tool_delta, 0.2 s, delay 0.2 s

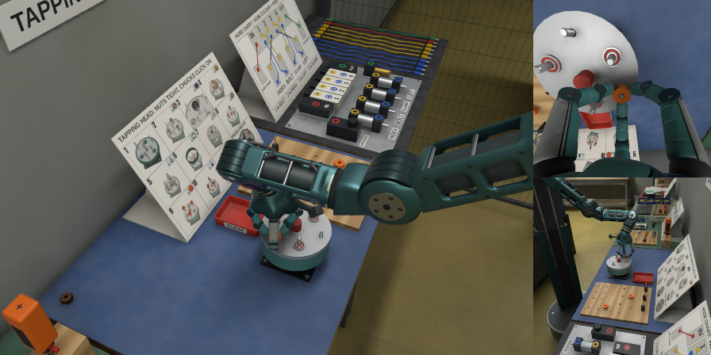R 11 750 636, 0 100 0, -88 0 -48, 27, tips 0 -23 151, 18 11 151, -18 10 151. Base. Camera 846, 0 68 73, 100 1 0

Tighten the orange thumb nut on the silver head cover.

R501500500500500400498t500501499i500499499m500499499 B500500500
